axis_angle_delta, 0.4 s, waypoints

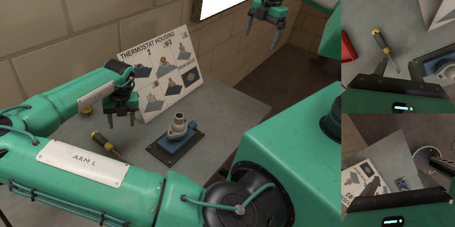R 478 -310 360, 0 0 -100, -100 0 0, 110. L 566 203 125, 4 1 -100, -36 -93 -2, 60. Base. Camera -11 444 738, 58 -46 -67, -57 -82 6

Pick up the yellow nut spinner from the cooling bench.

right position: 0.0 0.0 0.0
left position: 1.6 6.0 -3.5; rotation: -0.05 -0.03 1.00 35.5
base: 0.0 0.0 0.0
